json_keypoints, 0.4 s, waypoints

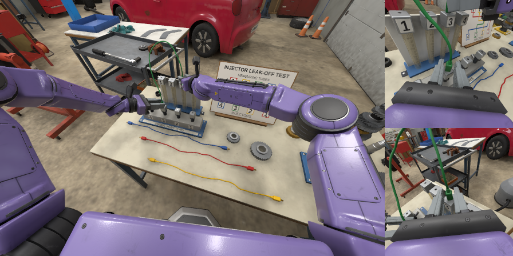R 707 114 222, 79 53 -32, 56 -83 0, 26. L 605 219 138, 58 -72 -39, -78 -63 0, 26. Base. Camera 125 8 584, 61 6 -79, 10 -99 0
{"right": {"points": [612.6, 51.0, 260.9, 694.4, 133.3, 222.5, 719.8, 95.2, 222.4]}, "left": {"points": [535.8, 305.4, 184.4, 587.2, 204.8, 137.9, 623.0, 233.5, 137.9]}, "base": [0.0, 0.0, 0.000]}

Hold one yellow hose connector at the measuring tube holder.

{"right": {"points": [565.4, 22.7, 290.4, 645.5, 101.3, 241.9, 671.0, 63.2, 244.1]}, "left": {"points": [499.4, 349.4, 204.2, 549.3, 248.4, 157.0, 585.6, 276.4, 157.5]}}
